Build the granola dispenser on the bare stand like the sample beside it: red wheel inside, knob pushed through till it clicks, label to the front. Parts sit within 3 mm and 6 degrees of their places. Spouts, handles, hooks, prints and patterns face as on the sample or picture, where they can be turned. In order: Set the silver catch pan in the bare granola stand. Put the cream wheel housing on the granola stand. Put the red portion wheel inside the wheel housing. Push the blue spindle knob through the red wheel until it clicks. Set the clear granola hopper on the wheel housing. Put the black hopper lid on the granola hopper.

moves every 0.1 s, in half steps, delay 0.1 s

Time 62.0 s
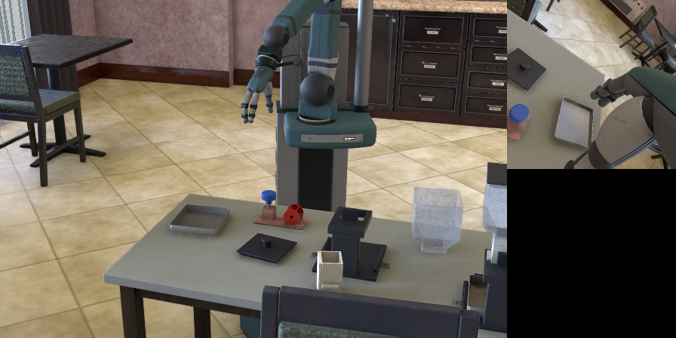C521 R505635732501600500444500417096t515488623i523605624m506606625e563555828

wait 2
Ri501500500
Ri502500500m501500500
Rm502500500
Rm502500500
hold
Ri501500500
hold
Rt500501500i500499500m500499500
R492508497500504497500t500511501i500485501m500488500
R478522491500512492500t500512501i500485501
R453542481502524485500t500515501i500487500m500488500
R429564470502536479500t500513500i500489500m500488500
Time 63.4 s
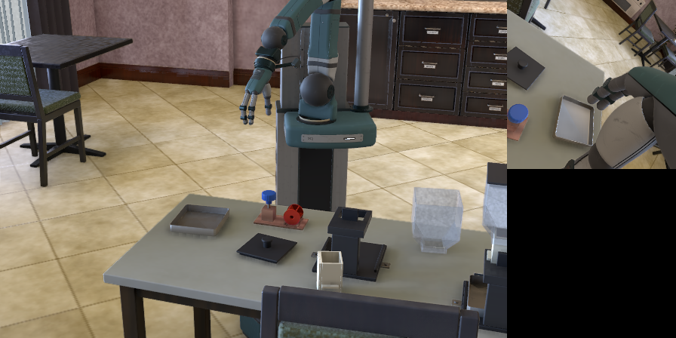C521 R503637731503600500441502419083t515497624i524593626m506597625e562554825

R412578464501544475500t500512500i500488500m500488500
R405582462503548473500t500512500i500488500m500488500
R401582463503548473500t500512500i500488500m500488500
R398582463502548476500t500510500i500488500m500488500
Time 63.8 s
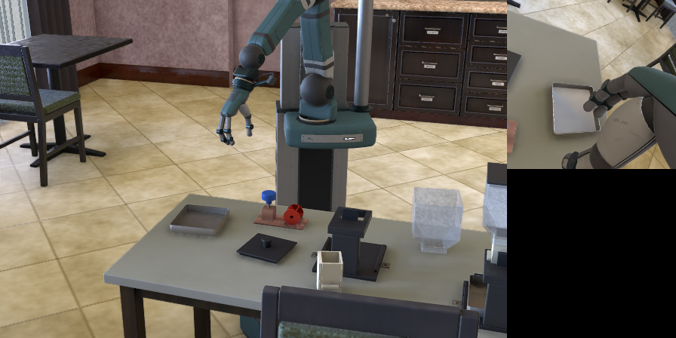C521 R487652724521598499421516441055t515511624i524579625m506583625e546554804

R398582466502546476500t500509500i500488500m500488500
R400580467504546478500t500509500i500495500m500488500
R401582469504546478500t500510500i500494500m500495500
R402586470504546480500t500504500m500494500
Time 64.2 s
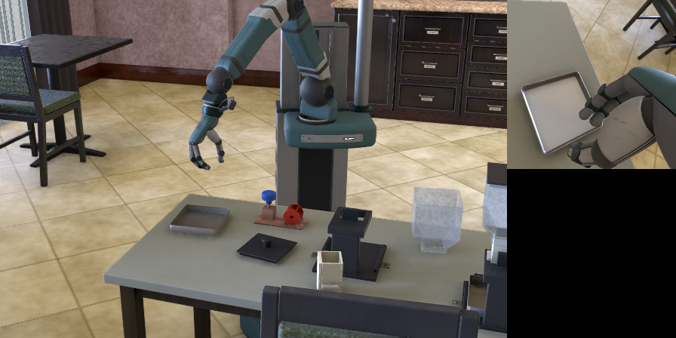C521 R467669715538592492411534471029t515523625i524566626m506568626e525564785

R406586472504544480500t500504500
R411584473505544482500t500502499m500498499
R429574478505536485500t500507498i500496499m500497498
R454556488503524492500t500502499i500499499m500499499
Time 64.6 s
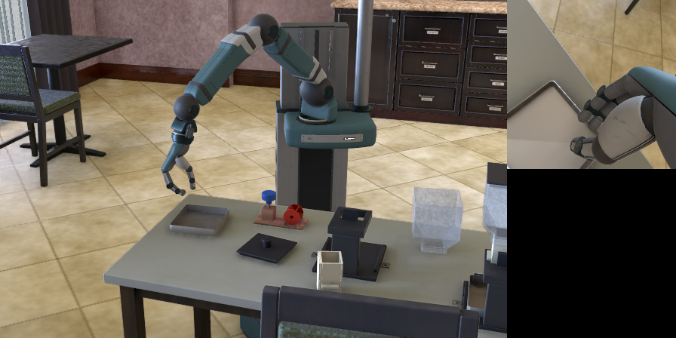C521 R448687708547586482412548502018t515529624i524562626m506563625e506583771

R478532496502514496500t500504499i500498499m500497499
R492512500t500506498i499498499m500496499
R497502500t501506499
Rm500498500
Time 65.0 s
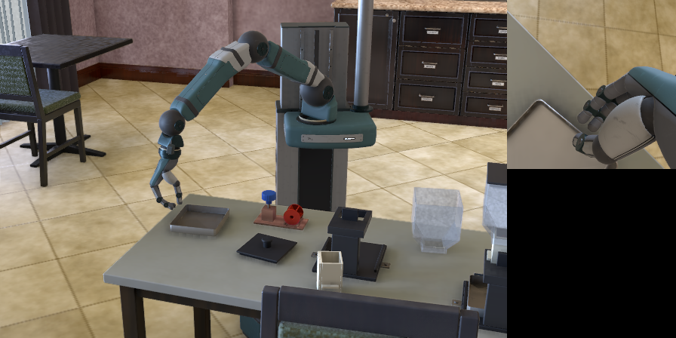C521 R442696706549584477416552514010t515535623i524560624m506560624e500592768

Rt499494502i501504501m500504502
R501508501t499493502
R505522506i501503501
R505534506
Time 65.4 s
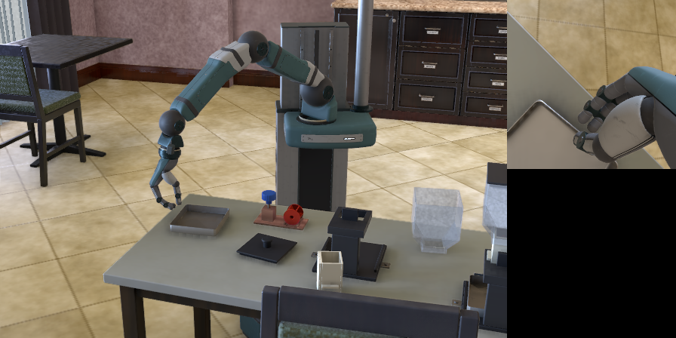C521 R442696706549584477416552513012t515534624i524561625m506561625e500592768

R503540503
R500536500
R500526500
R500514500
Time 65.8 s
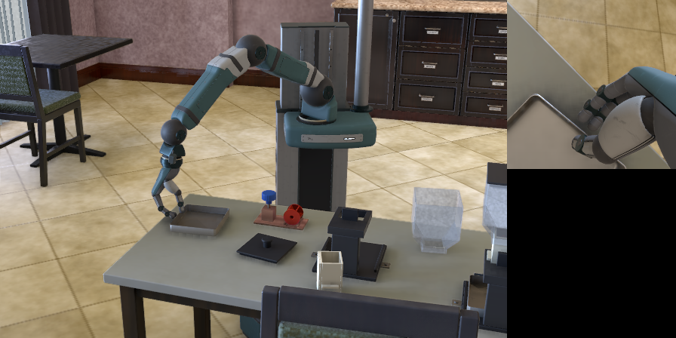C521 R443704707549584477416552513016t515531624i524562625m506562625e498596767

R500506500
hold
hold
R500500500t500504500i500496500m500496500
hold
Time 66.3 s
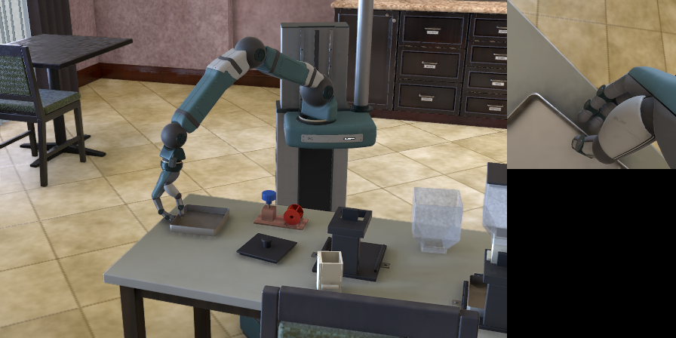C521 R443706707549584477416552513015t515531624i524562625m506561625e498597766

Rt500504500i500496500m500495500
Rt500504500i500495500m500495500
Rt500504500m500496500
Rt500502500i500495500m500495500
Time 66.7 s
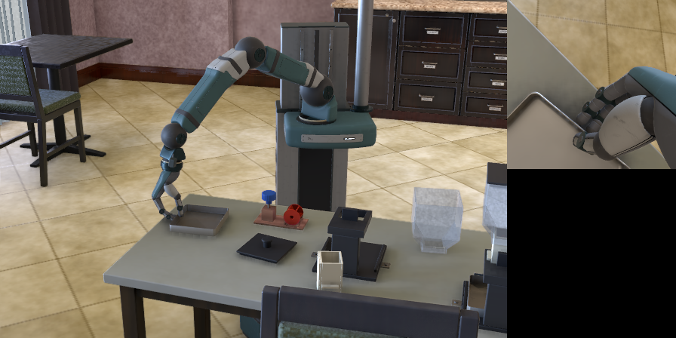C521 R443706707549584477416552513006t515535624i524557625m506556625e498597766

Rt500499500i500495500m500501500
Rt500504499i499499500m500498499
Rt501511497i499498499m500497498
Rt501516495i498496497m500494497
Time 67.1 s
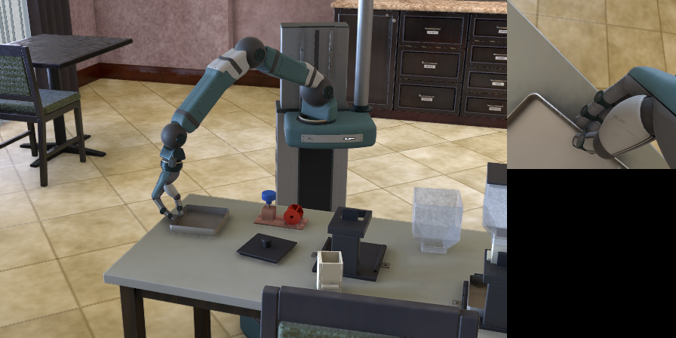C521 R442706707549584477416552513005t515534625i524554626m506555625e498597766

hold
Ri499494498m499493497
R500502500i499494498m499493497
R500504500
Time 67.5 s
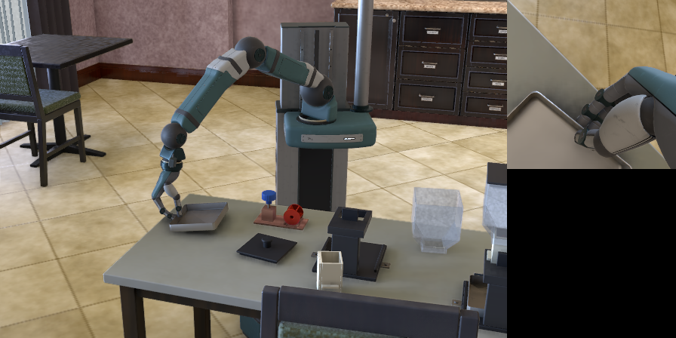C521 R442706707549584477416552513001t515539624i524554625m506554625e498596766

hold
hold
hold
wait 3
R501492499504500496500
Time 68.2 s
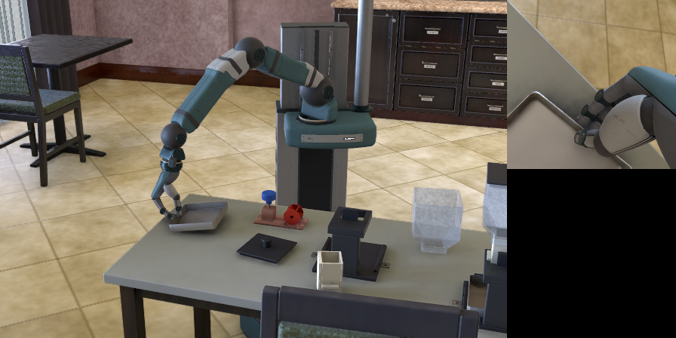C521 R442706707548584477416552513000t515538624i524553625m506553625e498597766

R503476500507502490500
R511458509509504489500
R523444525509510489500
R546440550505518493500
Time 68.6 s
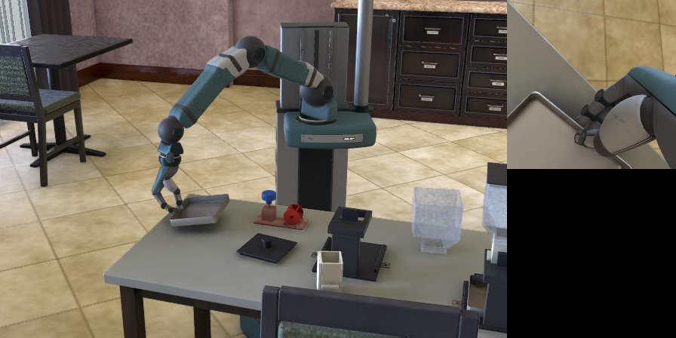C521 R444700709553582480419556518000t515538624i524553625m506554625e498596767

R568444571499522499500
R578446583497524500500
R580448584497526500500
R580452584497528500500
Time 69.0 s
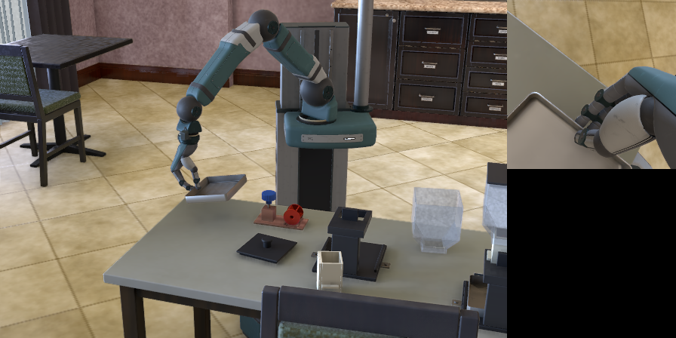C521 R458688723550582471424557531000t515538624i524553625m506554625e508578776

R580450587497528500500
R580450587497528500500
R578452583497526500500
R570460571497524500500
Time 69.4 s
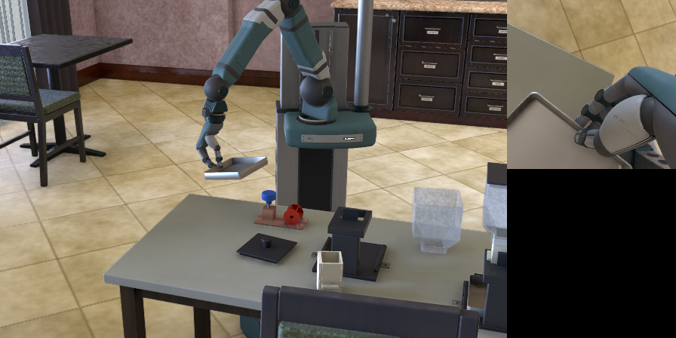C521 R474678741541581459431558544000t515538624i524553625m506554625e525562792

R557466559499520499500
R541476541499514499500
R526484525500508497500
R514492512501504499500
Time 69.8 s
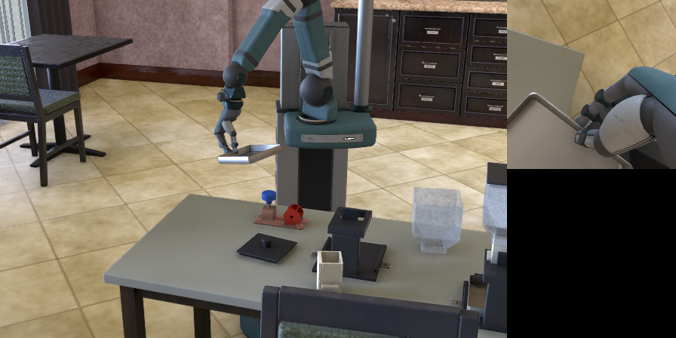C521 R484671752535580452437558552000t515538624i524553625m506554625e540555804

hold
hold
hold
hold
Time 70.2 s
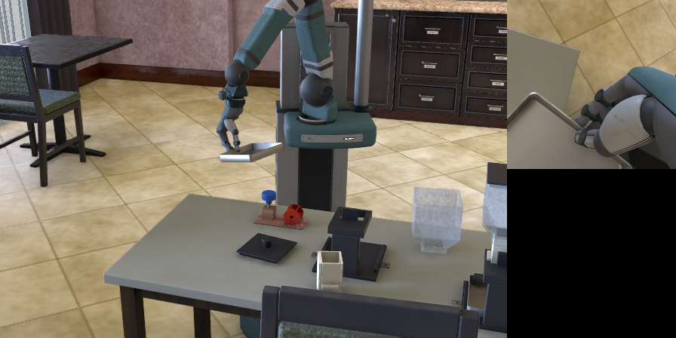C521 R485671753535580452438558553000t515538624i524553625m506554625e542554806

R501500499500500500500 B500500501
B500500508
B500500521
B500500536
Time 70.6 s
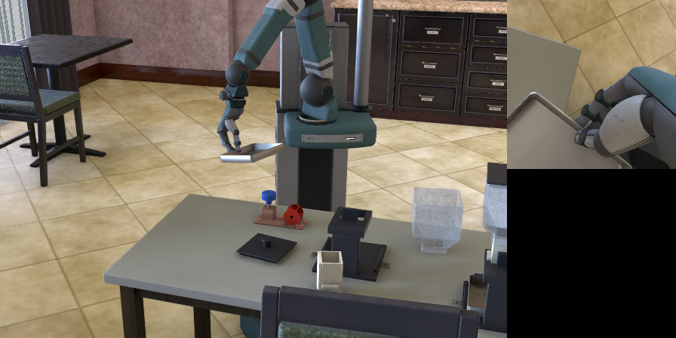C521 R487671752536580452437558552000t515538624i524553625m506554625e542554805

B500500549
R501498499 B500500560
B500500568
Ri499495498m500493496 B500500573
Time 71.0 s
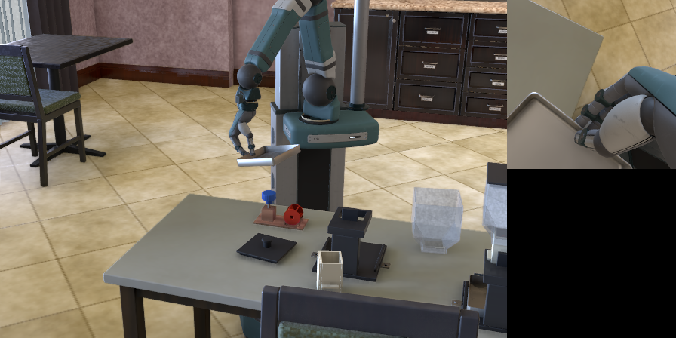C521 R499670743543580459430558542000t515538624i524553625m506554625e545554804

R501500499 B500500574
B500500573
B500500568
B500500559
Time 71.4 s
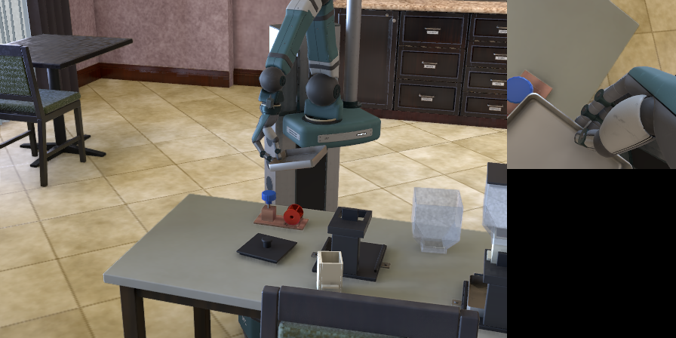C521 R520671733551580469423558525000t515538624i524553625m507554625e551554803

B500500548
B500500535
R499500499 B500500521
B502500507
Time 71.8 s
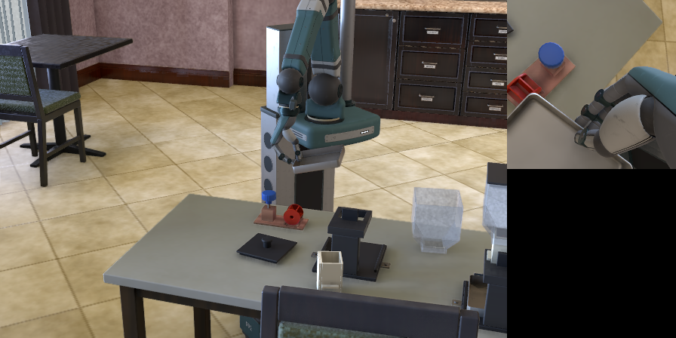C521 R533671729554580476420558515000t515538624i524553625m507554625e555554803

B511500500
B525500498
R503500497 B539500499
B550500499
